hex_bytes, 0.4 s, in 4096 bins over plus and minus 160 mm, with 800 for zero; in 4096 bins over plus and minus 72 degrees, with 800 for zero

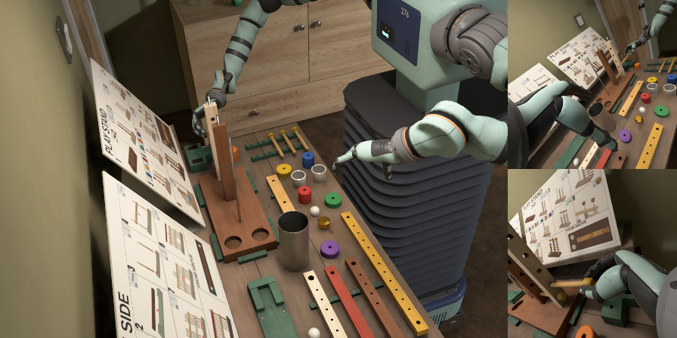R -199 775 1106, 27 33 -90, -96 0 -29, 13, tips 14 25 104, 18 51 105, 3 51 105. L 158 620 709, -11 95 29, 97 16 -17, 81, tips 13 10 103, 18 -89 104, 3 -90 105. Base. Camera 882, -6 64 77, 100 9 0

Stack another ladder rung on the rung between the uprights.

82B7FF87F801806801FFF800800800800800800800800800800800800800800800000800800800800800800800800800800800800
